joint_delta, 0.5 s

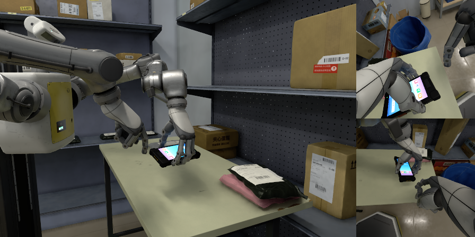R joints -11 111 13 125 -66 56 -135, 392 -298 195, -34 39 -85, 92 -3 -38, 0, tips 27 85 102, 31 118 131, 5 43 70, -11 40 64. L joints 107 15 -87 88 101 -61 46, 529 -218 142, -35 22 -91, -59 71 40, 68, tips 11 -2 134, 26 -86 136, 7 -88 135, -11 -89 132. Torso joints 577. Camera 518 -982 370, 5 99 -15, 100 -5 -1

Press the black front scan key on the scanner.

R506483507501492523506500t500500500i500501500m500500499r500500500 L501499500499500499500486t501453493i497528494m499513497r499506499
